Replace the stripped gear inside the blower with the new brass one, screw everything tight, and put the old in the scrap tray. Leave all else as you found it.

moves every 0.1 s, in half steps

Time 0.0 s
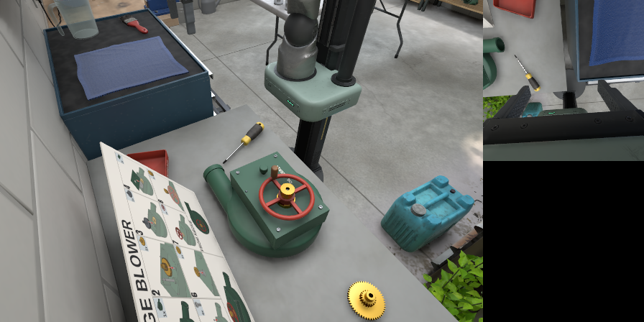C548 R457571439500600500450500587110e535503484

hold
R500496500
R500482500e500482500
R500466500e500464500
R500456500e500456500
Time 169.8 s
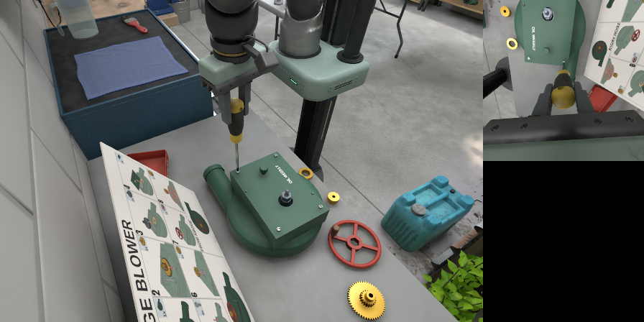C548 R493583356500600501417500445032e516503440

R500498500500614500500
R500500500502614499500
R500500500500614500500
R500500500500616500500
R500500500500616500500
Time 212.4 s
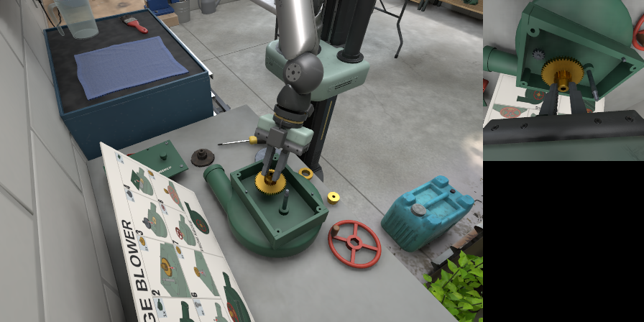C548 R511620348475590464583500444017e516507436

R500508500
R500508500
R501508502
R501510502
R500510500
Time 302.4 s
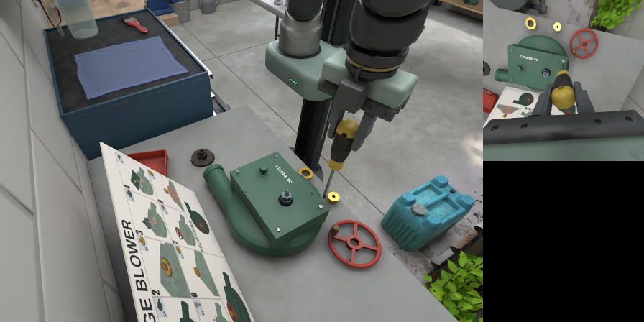C548 R538576331500600500572500431032e542515421

hold
hold
R498512501
R498526501
R500532500
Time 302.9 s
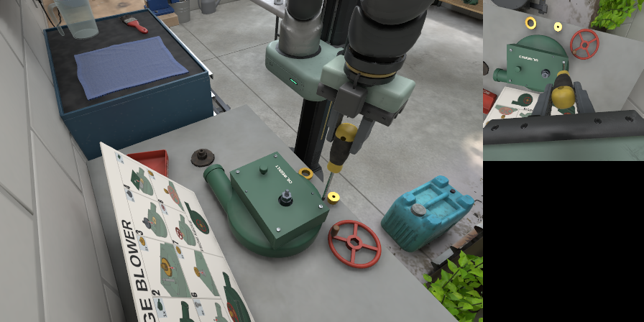C548 R538579331500600500573500431032e542515421

R499528498
R500520500
R500512500
R500508500
R500506500500508500500e509502499
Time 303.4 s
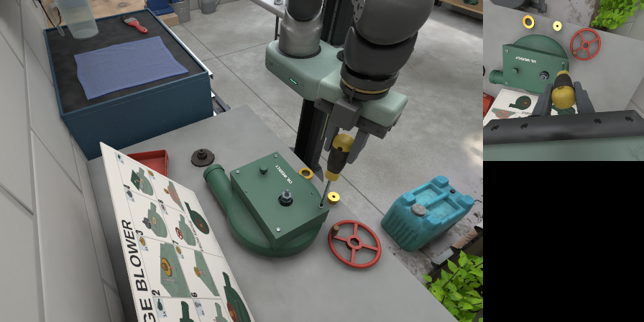C548 R538583331500600500573500431032e542515420

R500508500500548500500e516500500
R500508500500592500500e520500498
R500508500500612500500
R502508499501616502500
R502508499503616501500
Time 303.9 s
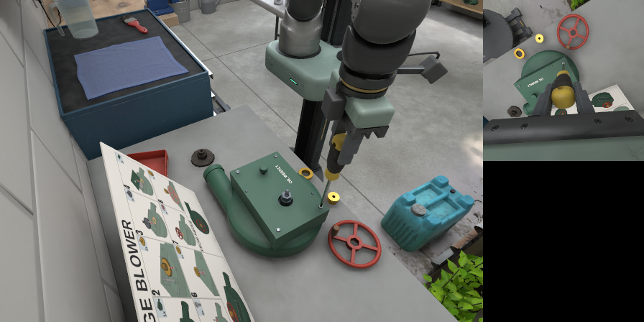C548 R538583331500600500500500400032e547515420

R500508500500616500500
R500506500500616500500
R502506499500616500500e527506495
R501506497502616499500
R502506499501616502500
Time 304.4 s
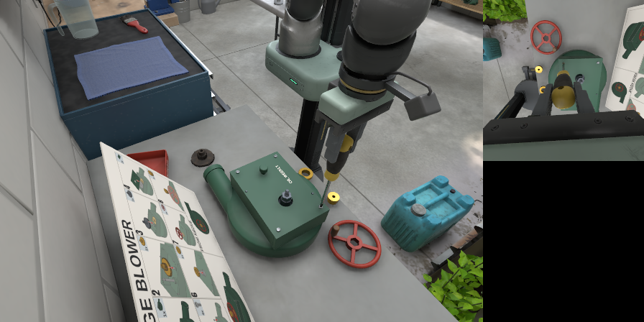C548 R538584331500600499410500456032e553516420

R500506500500616500500
R500506500500616500500
R500506500500616500500e526512494
R502506499501616502500
R502506499501616502500
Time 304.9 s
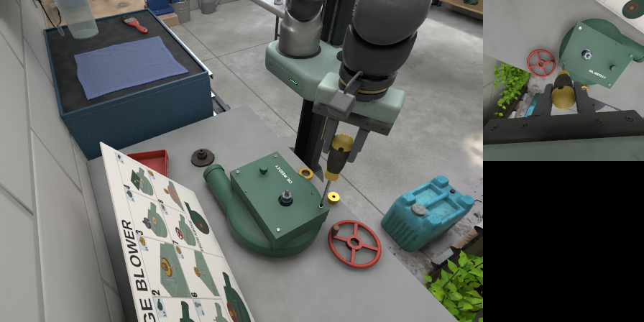C548 R538584331500600499421500561032e559519419

R500506500500614500500
R500506500500614500500
R502506499500616500500e524514493
R502506499500616500500
R502506499501616502500
